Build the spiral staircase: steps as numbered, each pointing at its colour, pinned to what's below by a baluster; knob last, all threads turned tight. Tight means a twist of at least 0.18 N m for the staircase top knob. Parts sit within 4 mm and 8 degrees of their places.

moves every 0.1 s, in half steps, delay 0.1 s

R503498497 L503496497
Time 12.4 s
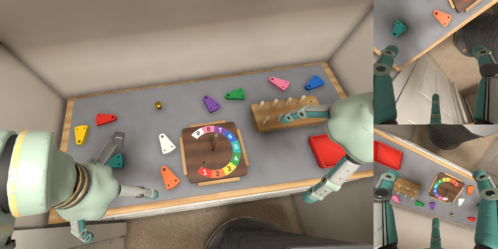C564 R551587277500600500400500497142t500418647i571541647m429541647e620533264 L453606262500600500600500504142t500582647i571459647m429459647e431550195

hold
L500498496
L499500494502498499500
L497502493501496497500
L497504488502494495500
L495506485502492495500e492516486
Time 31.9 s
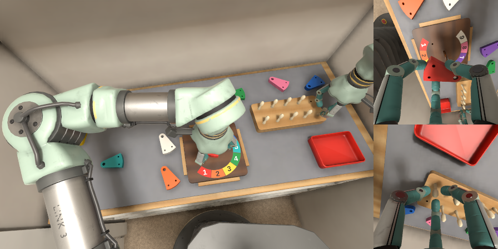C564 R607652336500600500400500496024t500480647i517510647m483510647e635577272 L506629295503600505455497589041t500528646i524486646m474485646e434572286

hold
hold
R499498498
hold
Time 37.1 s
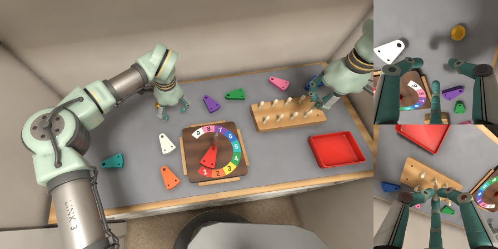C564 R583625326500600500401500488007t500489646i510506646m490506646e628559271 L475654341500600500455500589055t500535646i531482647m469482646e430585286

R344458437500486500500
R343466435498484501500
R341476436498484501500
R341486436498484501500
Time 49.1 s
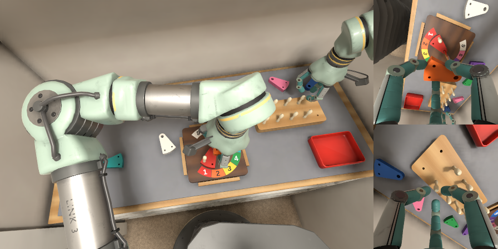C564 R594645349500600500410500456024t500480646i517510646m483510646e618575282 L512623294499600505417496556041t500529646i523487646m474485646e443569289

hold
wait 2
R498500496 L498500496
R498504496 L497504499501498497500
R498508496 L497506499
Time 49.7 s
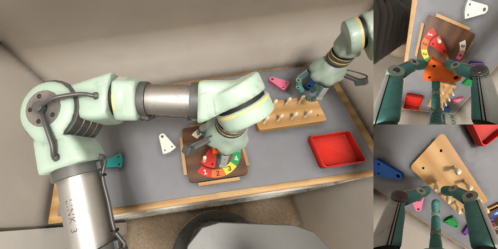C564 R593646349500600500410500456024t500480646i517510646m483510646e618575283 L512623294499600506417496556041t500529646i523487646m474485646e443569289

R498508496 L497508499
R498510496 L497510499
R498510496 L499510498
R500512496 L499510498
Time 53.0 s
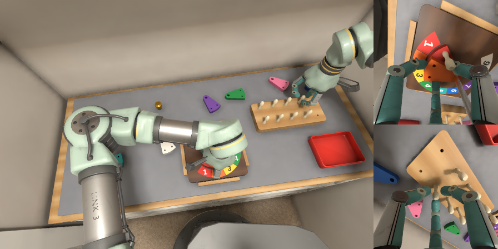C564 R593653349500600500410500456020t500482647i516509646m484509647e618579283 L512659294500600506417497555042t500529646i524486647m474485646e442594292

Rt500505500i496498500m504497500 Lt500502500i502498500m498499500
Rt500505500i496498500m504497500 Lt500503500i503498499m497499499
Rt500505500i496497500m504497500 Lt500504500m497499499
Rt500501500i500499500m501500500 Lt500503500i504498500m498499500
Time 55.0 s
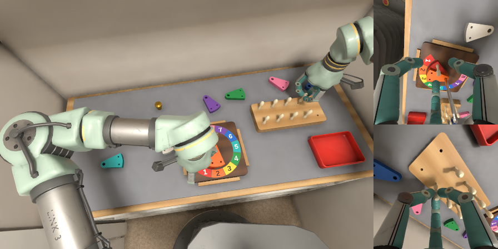C564 R593648349500600500410500456007t500490646i510506646m490506646e618577283 L491642290500600505423497564055t500536646i530482646m470483646e424582283

R470412478499486498500 L359502601495542502500
R443422458499470498500 L362504607496542502500
R414440436500454500500 L358506604496542502500
R387458417500442500500 L355508597498544501500
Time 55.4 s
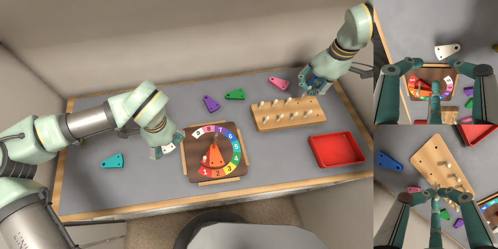C564 R588635345500600500414500448007t500490646i510506646m490506646e617569281 L469643306501600501439499579055t500536646i530482646m470483646e409581271

R372472407500434500500 L349512584498544501500
R366478403500432500500e468466502 L343518570498544501500
R363482402498430501500e455470507 L336526551496544502500
R361482403498428501500 L333532534496544502500
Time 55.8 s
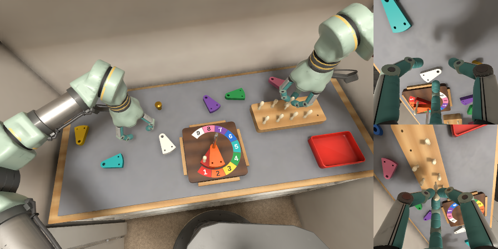C564 R568630331501600501438501422007t500490646i510506646m490506646e616562280 L445645320501600499459501591055t500536646i530482646m470483646e403581264

R362482400498428501500 L332534522496542500500
R362482400498428501500 L332534517497542499500
R365482401498430501500 L330536514497542499500
R365484401498430501500 L337534513497542499500
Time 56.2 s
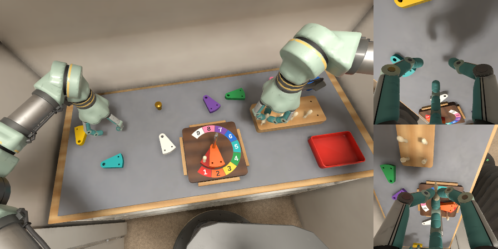C564 R545628316501600500473500404007t500490646i510506646m490506646e607557281 L417651325502600496481504598055t500536646i530482646m470483646e398583259

R366486403499430503500 L341532513498540501500
R369494406501432502500 L362528510498536501500
R375508410501434502500 L391522508498528501500
R393530419500444500500 L429512504498520501500
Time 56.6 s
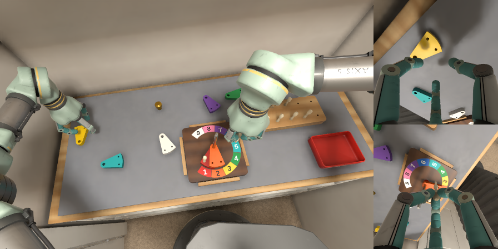C564 R523626301501600500512500401007t500490646i510506646m490506646e592554283 L393657327502600494502506600055t500536646i530482646m470483646e399586260

R415558435498454501500 L462504500
R444574455498470501500
R471574476 L499496498
R488558488501492502500
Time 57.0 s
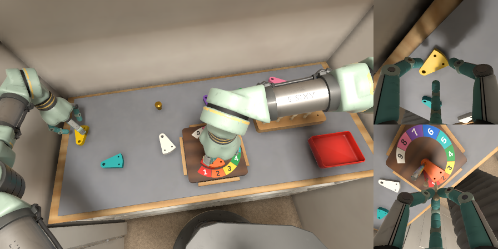C564 R509635292501600500536500407007t500490646i510506646m490506646e578558286 L385659328501600493509507599055t500536646i530482646m470483646e401588263

hold
L503496497
R503502497
hold
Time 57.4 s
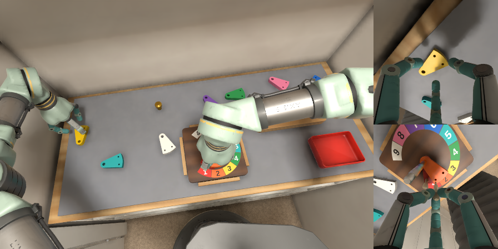C564 R508641291500600500538500407007t500490646i510506646m490506646e576562287 L386658328501600493509506599055t500536646i530482646m470483646e401588263

hold
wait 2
R504498498 L505496498
R504498500 L507494497
hold
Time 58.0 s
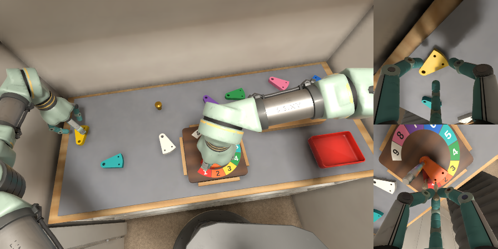C564 R508641291500600500538500407007t500490646i510506646m490506646e576563287 L386659328501600493509506599055t500536646i530482646m470483646e401588263

hold
Rm516490490
hold
hold
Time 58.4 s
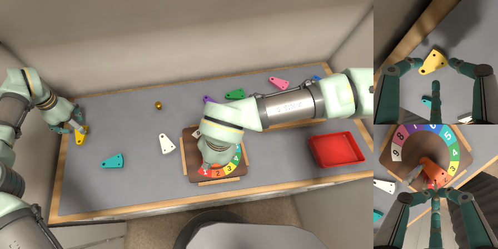C564 R509641291500600500538500407007t500490646i510506646m490506646e576563288 L386658328501600493509506599055t500536646i530482646m470483646e401588263

L503498497
R503502501496500500500 L503502497
R503504503 L501508497502502499500
R502508505494500501500 L501510497
R503510503 L501512497
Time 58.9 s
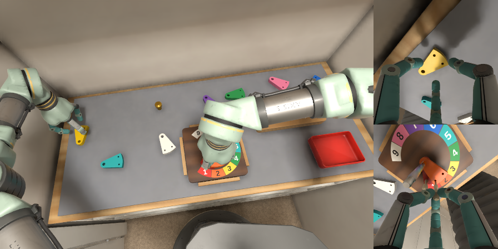C564 R509642292500600499538499407007t500490646i510506646m490506646e577563288 L386659328501600494509506599055t500536646i530482646m470483646e401588263

R503510501 L500510496
R502512499 L502512495
R504512498 L502512495
R504514498 L503512497
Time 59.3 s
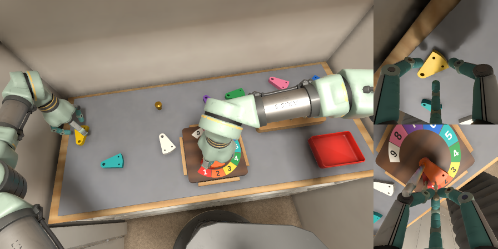C564 R509644292500600497538497407007t500490646i510506646m490506646e577565288 L386661328501600494510506599055t500536646i530482646m470483646e401590263

R504514498 L504512498
R504514498 L504510498
R501512497 L503510497
R501512497 L503510497
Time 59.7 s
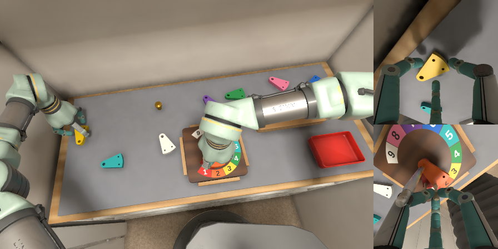C564 R509646292500600497538497407007t500490646i510506646m490506646e577567289 L386664328501600494510506599055t500536646i530482646m470483646e401591263

R499512498 L503512497
R499510498 L503510497
hold
hold
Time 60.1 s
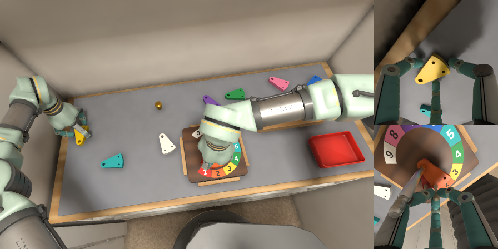C564 R509649292500600497538497407007t500490646i510506646m490506646e576568289 L386666328501600494510506599055t500536646i530482646m470483646e401592263

hold
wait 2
Rt500508496i488494493m513493492 Lt500497500i498501500m502501500
Rt500503499i495497498m505497498 Lt500495500i497502500m504502500
Rt500499500i501500500m499500500
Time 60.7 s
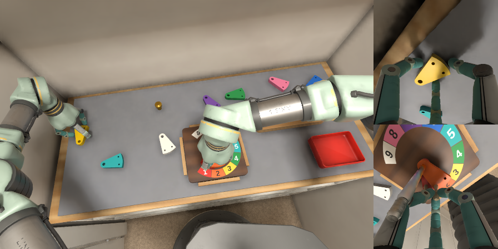C564 R509649292500600497538497407007t500489646i510506646m490506646e576569289 L386667328501600494510506599053t500534646i530483646m470483646e401593263

Rt500498500i502501500m498501500 Lt500495500i497502500m504502500
Rt500497500i503502500m497502500 Lt500495500i497502500m504502500
Rt500496500i503502500m497502500 Lt500495500i497502500
Rt500494500i505503500m496503500 Lt500498499
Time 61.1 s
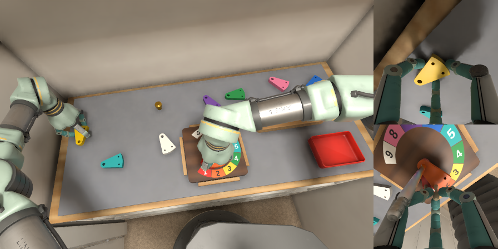C564 R509649292500600497538497407013t500486646i513508646m487507646e576569289 L386667328501600494510506599045t500529647i527484646m474485646e401593263

Ri503502500 Lt500494498i491505497m508505497
Rm497502500 Lt500489496i484509494m514508494
Lt500488495i483510493m516509493
Lm515507493
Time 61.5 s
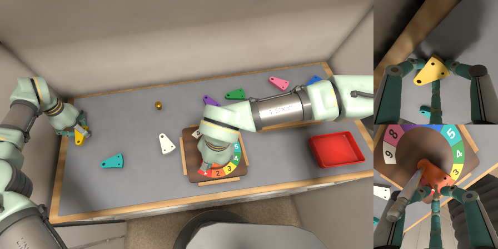C564 R509649292500600497538497407022t500481646i516510646m483509646e576569289 L386667328501600494510506599042t500528646i526485646m475487646e401593263

Ri501500500 Lm515507494
R501494497t500499500
R501476497
R504454494
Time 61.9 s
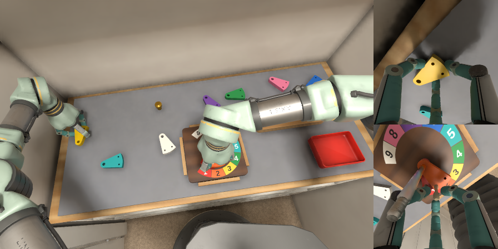C564 R509649292500600497538497407023t500481646i517510646m483510646e576569289 L386667328501600494510506599041t500527646i526485646m476486646e401593263

R519438469
R540434442 L503492497
R577450438 L509472496500502500500
R614470457500502500500 L519448494500508500500
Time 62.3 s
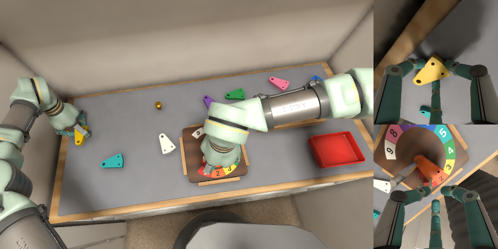C564 R512640288500600497538498407024t500480646i517510646m483510646e579563288 L386667328501600494510506599041t500527646i526485646m476486646e401592263

R635490502 L553434487502528499500
R638502543500502500500 L592432476502550499500e479452468
R637510574 L627438466504570498500
R637512589502502499500 L649442461504582498500
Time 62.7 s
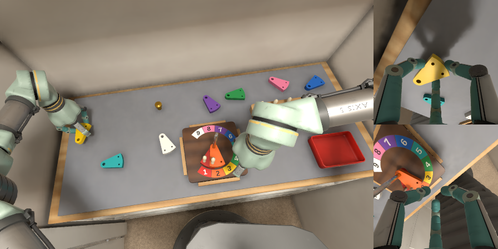C564 R532638288499600497537498407024t500480646i517510646m483510646e597560285 L395657326501600495526505596041t500527646i526485646m476486646e398587260

R638514595 L659444458503588497500
R639512597 L665444458503592497500i483509493m515506495
R641514598502502499500 L664444456501592497500
R641514598 L665444458502594499500
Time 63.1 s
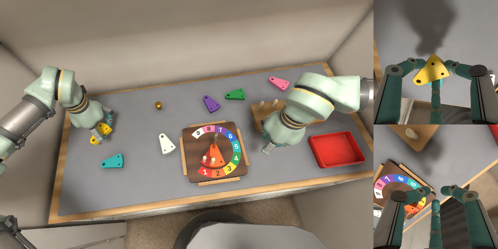C564 R553641304499600498536498407024t500480646i517510646m483510646e615562280 L419649320500600497568503573041t500527646i526485646m476486646e396581255

R641514598504502498500 L665444458502594499500
R641514598 L665444458502592499500
R638512595504502498500 L665446458502592499500
R632512592 L665444458502592499500e567448560
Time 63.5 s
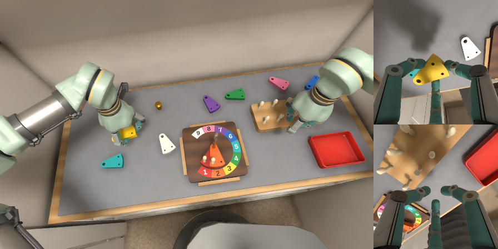C564 R576643320500600499535499406024t500480646i517510646m483510646e626566275 L445641314498600499595502530041t500527646i526485646m476486646e400575260

R612508576 L665444458502592499500
R586506559 L665444458503592501500t500490497i482508493m515506494
R556502536 L663444457501592502500
L663446457501592502500
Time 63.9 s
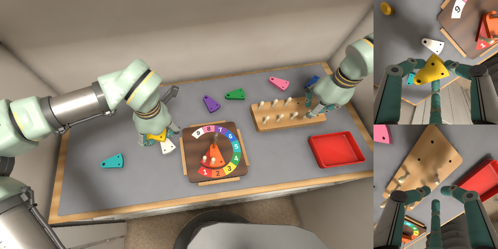C564 R593645332500600499534499406024t500480646i517510646m483510646e630569274 L472632307498600501598503479041t500527646i526485646m476486646e411567269

R511498504 L663446457501592502500
L663446457501592502500
L661448457500590504500
L655454460500586504500
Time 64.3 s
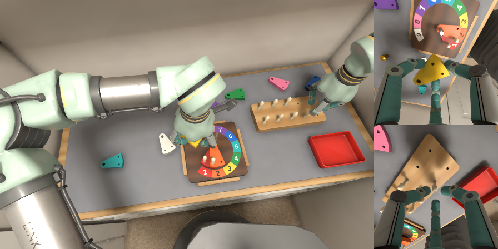C564 R596645334500600499534499406024t500480646i517510646m483510646e630570274 L498624301497600503575504434041t500527646i526485646m476486646e430558279

L624480468499568503500
L580510477500546500500
L538524487
hold
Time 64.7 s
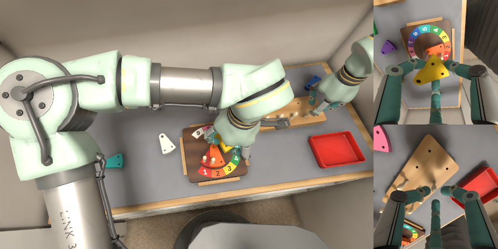C564 R596646334500600500534500406024t500480646i517510646m483510646e630570274 L517621296496600504546506411041t500527646i526485646m476486646e449552285

hold
hold
hold
hold
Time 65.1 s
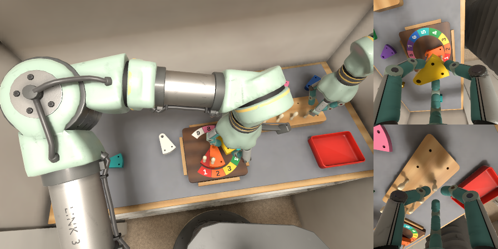C564 R596645334500600500534500406024t500480646i517510646m483510646e630570274 L518623296497600504544505410041t500527646i526485646m476486646e451554286

L499498498
L497500499
R495496498 L496500500
L493500499
L495498498500502500500
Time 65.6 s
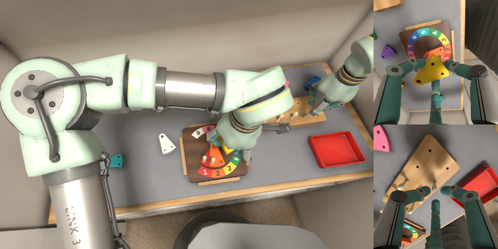C564 R596645334500600500534500406024t500480646i517510646m483510646e630570274 L518623296497600504544505411041t500527646i526485646m476486646e451554286

hold
R497498497
hold
hold
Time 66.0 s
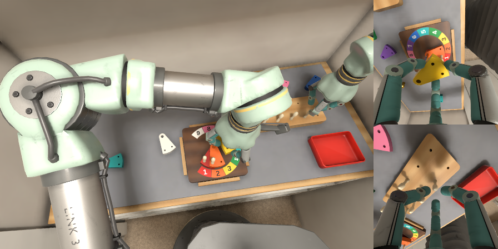C564 R595645334500600500534500406024t500480646i517510646m483510646e630570274 L517623296497600504544505410041t500527646i526485646m476486646e450554286

L499500498500498500500
R497502497 L499502498502492499500
R497506497 L500506500502488499500
R497510497 L500506500502486499500
R497510499 L500508500t501491497i482508492m516505494
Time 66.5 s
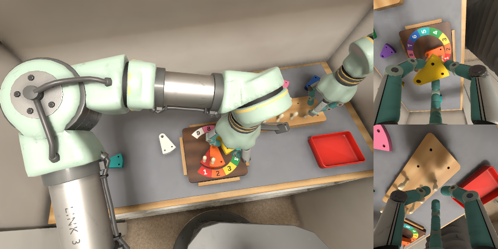C564 R595646334500600500534500406024t500480646i517510646m483510646e630570274 L518624296497600505546506412041t500527646i526485646m476486646e450555286

R499512498 L499510498501494497500
R499512498 L499512498
R498512496 L497512497500498500500
R498510496 L497510497
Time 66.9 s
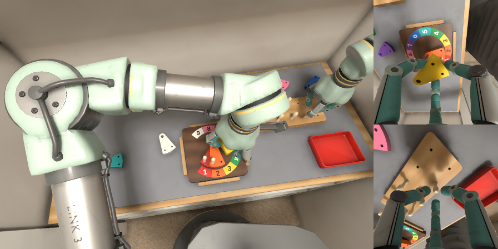C564 R595648334500600500534500406024t500480646i517510646m483510646e630571275 L518626296497600505550506414041t500527646i526485646m476486646e450556287

R498510496 L498510496
R499510498 L499512498
R499510498e494506505 L499512498
R499510498e494506505 L499512498
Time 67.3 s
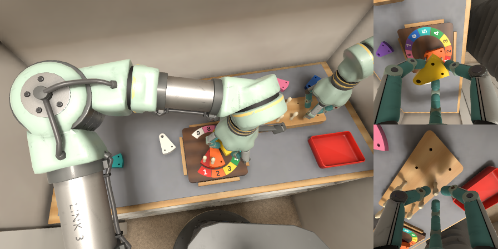C564 R595651334500600499534499406024t500480646i517510646m483510646e630573275 L518628296497600505551506414041t500527646i526485646m476486646e451557287

R499510498e494506505 L498512496
R498508496 L498510496
hold
hold
